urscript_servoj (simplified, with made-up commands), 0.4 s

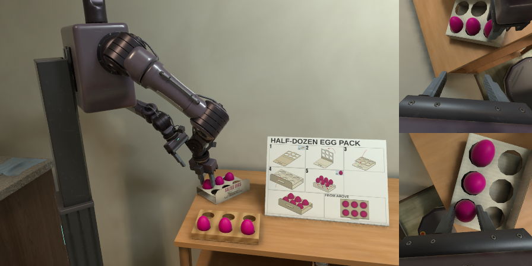R joints 44 31 -89 89 -42 -42 97, 416 -59 53, 25 12 -96, 47 -88 1, 43. L joints 17 48 -66 111 -15 -47 17, 404 86 119, 46 -26 -85, -87 -33 -37, 74. Torso joints 918. Base. Camera -199 -1147 677, 45 84 -31, 87 -49 -5
right: servoj([0.7668, 0.5445, -1.5487, 1.5597, -0.7402, -0.7399, 1.6931])
right: rq_move(156)
left: servoj([0.2981, 0.8369, -1.1511, 1.9453, -0.2632, -0.8219, 0.2996])
left: rq_move(84)
set_torso([0.918])
set_base([0.000, 0.000, 0.0000])

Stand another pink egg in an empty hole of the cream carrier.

right: servoj([0.7623, 0.5456, -1.5554, 1.5467, -0.7194, -0.7312, 1.6760])
right: rq_move(121)
left: servoj([0.2983, 0.8364, -1.1508, 1.9442, -0.2642, -0.8214, 0.2999])
set_base([0.000, 0.000, 0.0002])
